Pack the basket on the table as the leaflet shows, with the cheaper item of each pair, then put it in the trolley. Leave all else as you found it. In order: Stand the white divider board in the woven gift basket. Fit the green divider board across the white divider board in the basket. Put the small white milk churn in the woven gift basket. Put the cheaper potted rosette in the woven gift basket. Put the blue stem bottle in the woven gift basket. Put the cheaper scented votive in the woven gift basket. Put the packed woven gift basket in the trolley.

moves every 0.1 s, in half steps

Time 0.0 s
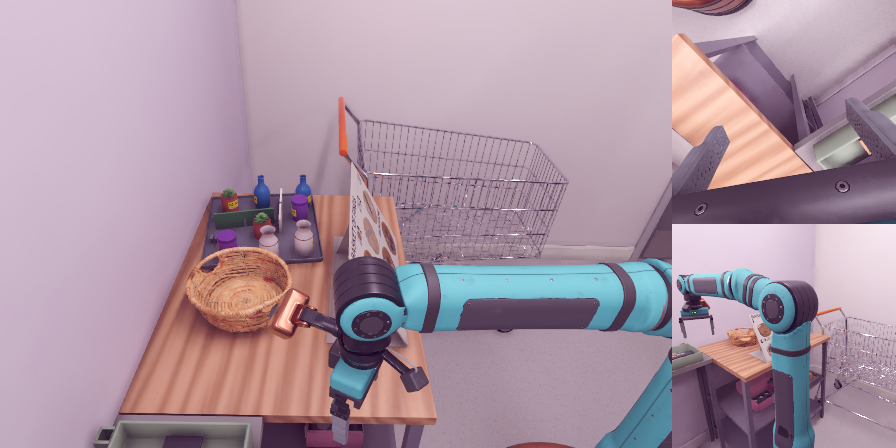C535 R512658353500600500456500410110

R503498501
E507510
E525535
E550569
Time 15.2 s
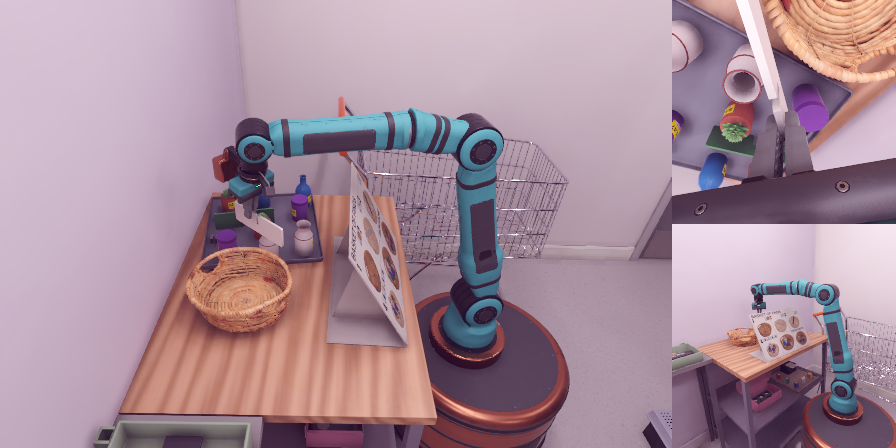C535 R447669494486598512437500423005

R478504371498456501500
R478504371498456501500
R479504375498458501500
R482504386498462501500
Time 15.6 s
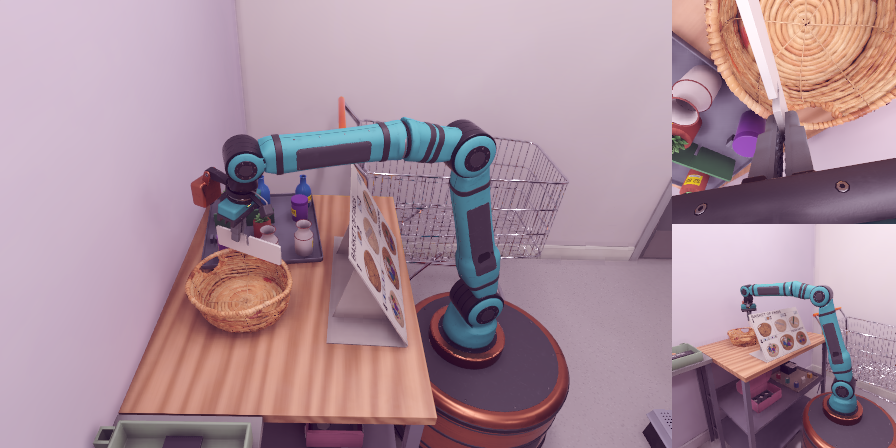C535 R442670471483598507460500408005

R487512419498472501500
R494516453498484501500
R499514484
R501506498500498500500
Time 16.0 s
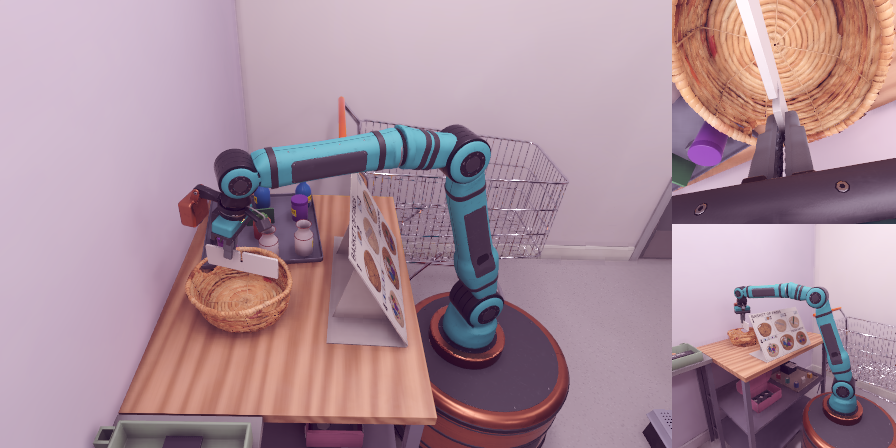C535 R440673460482598505472500404005

R502500501
hold
hold
R502508501
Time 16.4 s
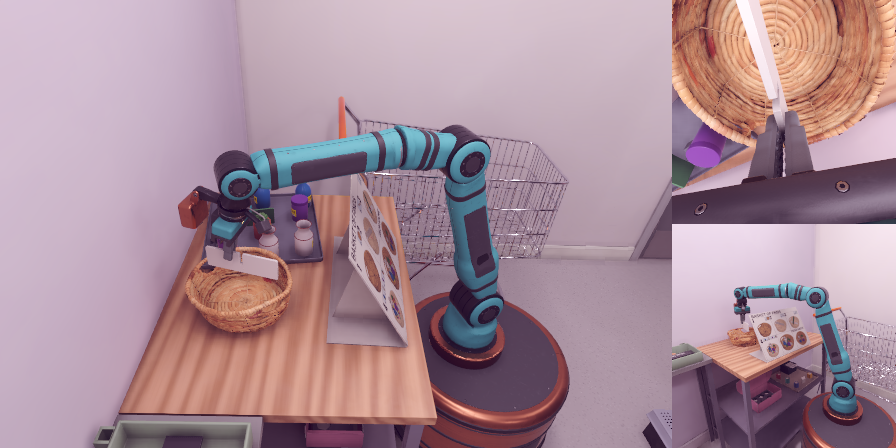C535 R440673460482598505473500404005

R502524501
R502546501
R502562501499500498500
R502572501
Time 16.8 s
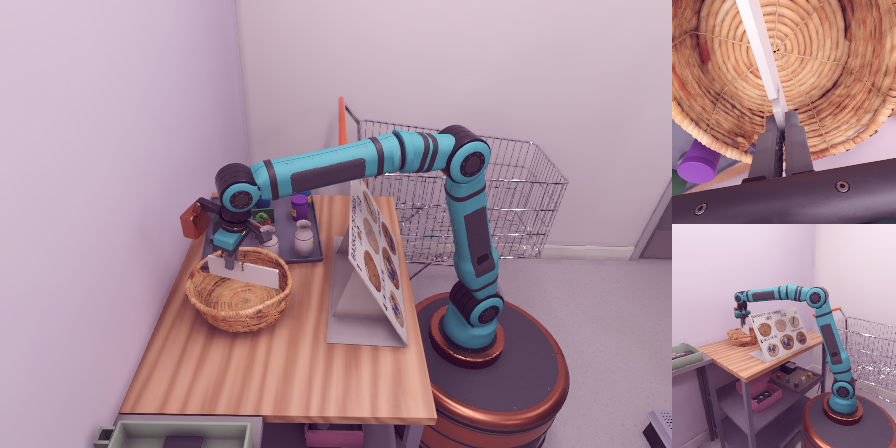C535 R440682460483598505473500404005

R502570501
R502562501
R502552501
R502540501
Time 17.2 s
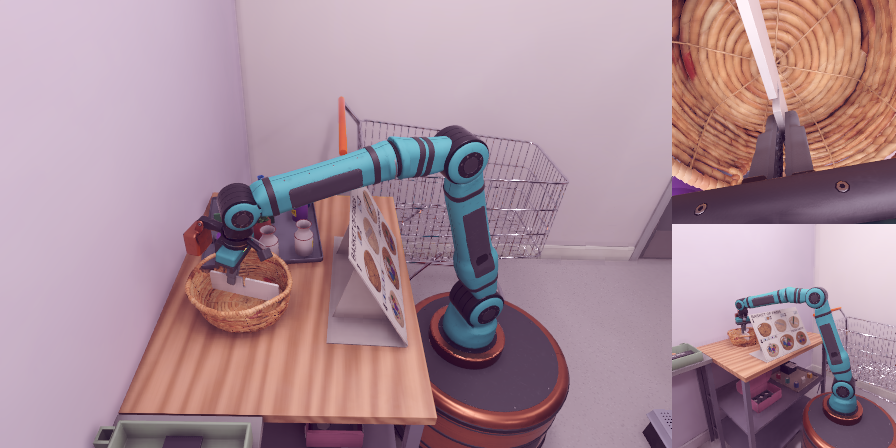C535 R440694460483598505473500404005

R504528501
R504518501
R502514501
R502508501
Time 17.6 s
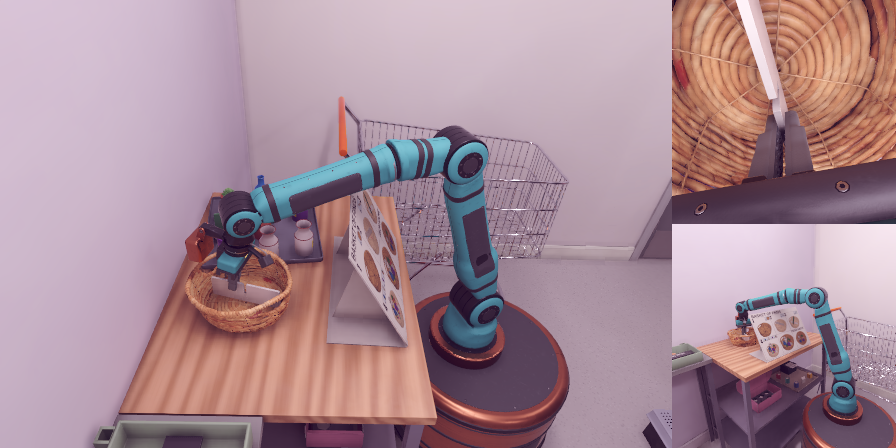C535 R440698460483598505473500404005

hold
hold
R502500499500500500520
hold
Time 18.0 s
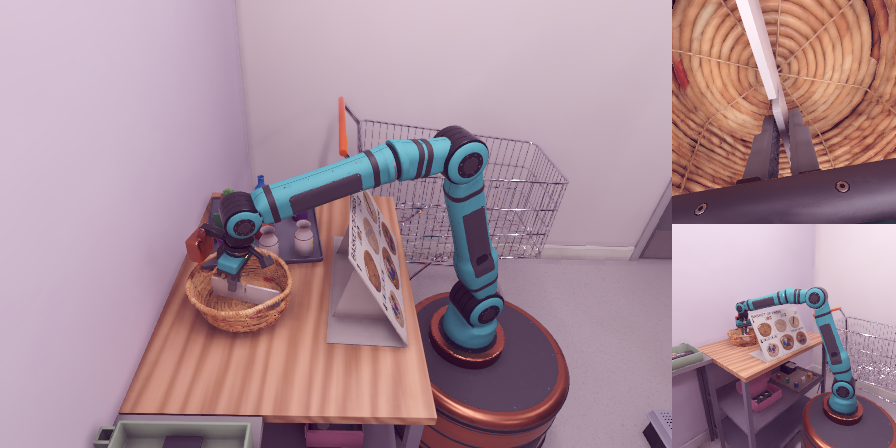C535 R440699460483598505473500404021

hold
R502496501
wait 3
R502480501
R503462503
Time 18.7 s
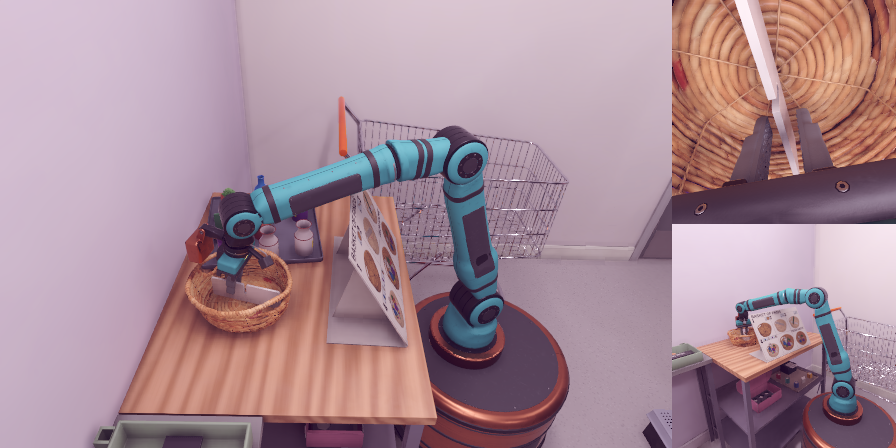C535 R440698460483598505473500404025

R501436512501498502500
R501420525501496502500
R500416552499490502500
R498424579499486504503
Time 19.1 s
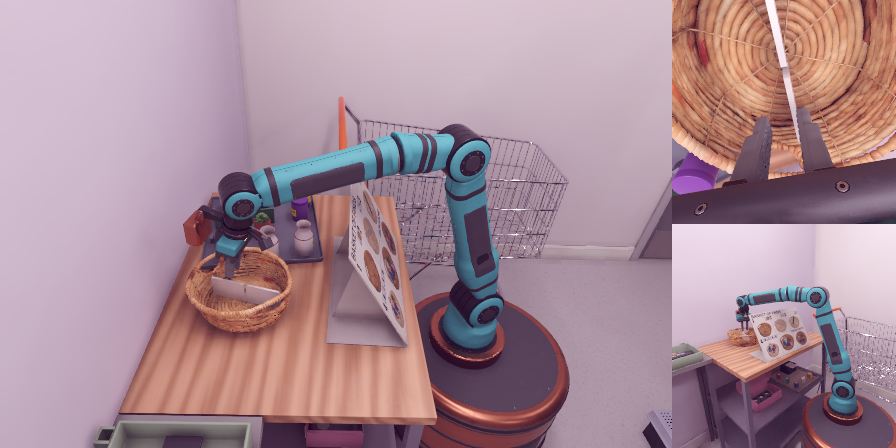C535 R440688463482598505474500403025

R496448606500482506500
R494468620501478506500
R494484627501478506500
R492490631501478506500
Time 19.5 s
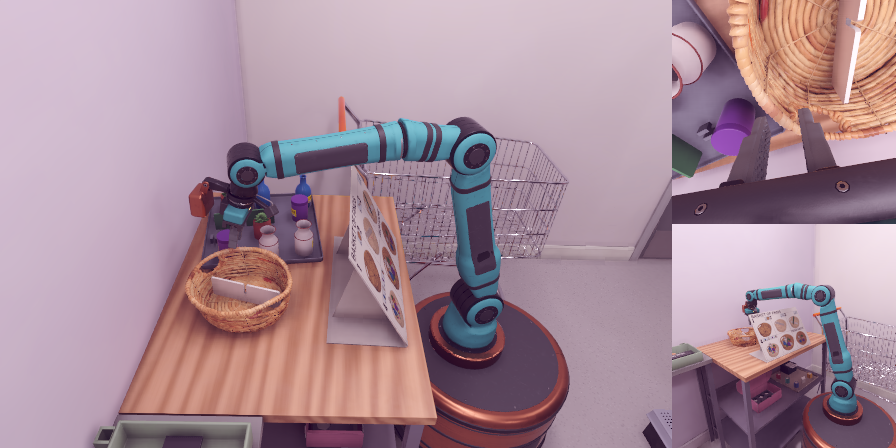C535 R439679484479598502488499401028

R493492630501478508500
R495492631501476508500
R494492628500476508503
R495492630500478506500
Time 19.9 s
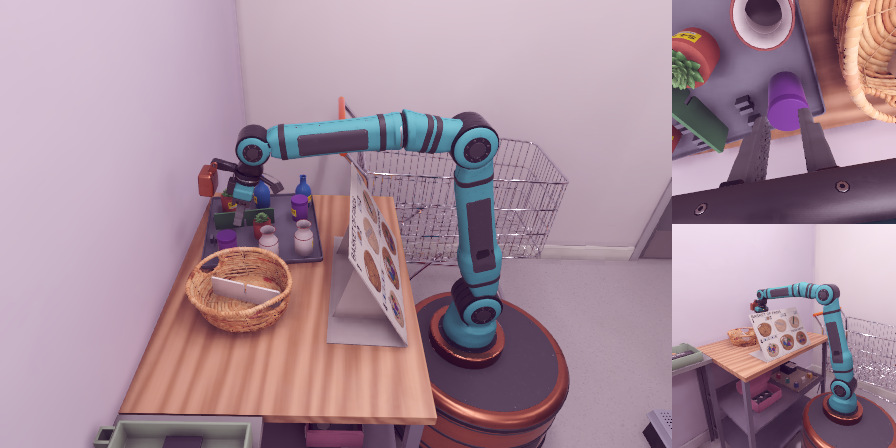C535 R437678508474597498503499400031

R494492628502478506500
R493492628502478506500
R495492624501478506500
R496494613501480506500
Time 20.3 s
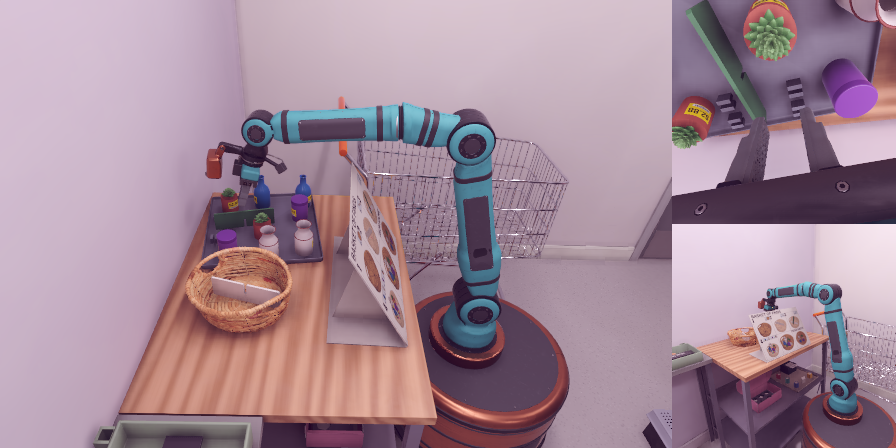C535 R435677531471596494517499401031

R496504581501486504500
R495512546502492502500
R496512518
hold
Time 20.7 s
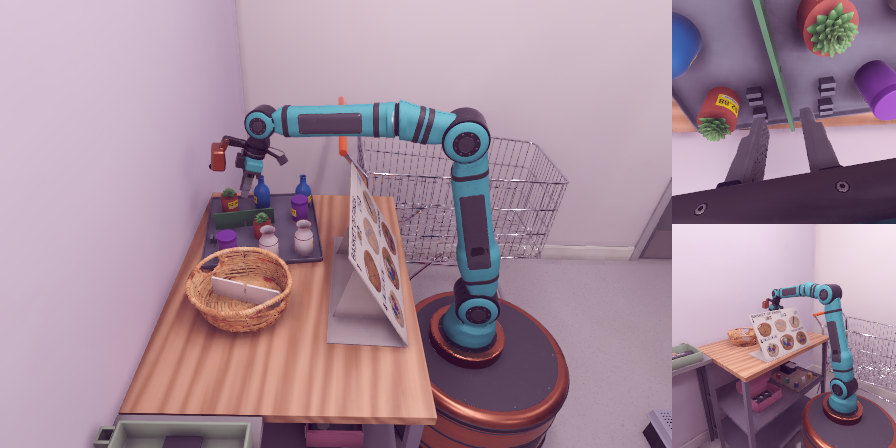C535 R434679542470595493524500403031

hold
hold
R498512500
R492528498
R484554496
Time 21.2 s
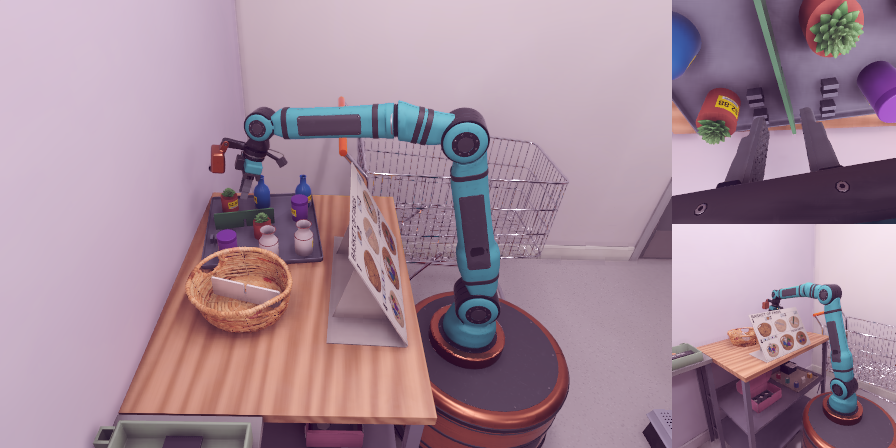C535 R434681542470595493523500403031

R479572495500500502497
R479574495
R481564495
R486548497500500500492
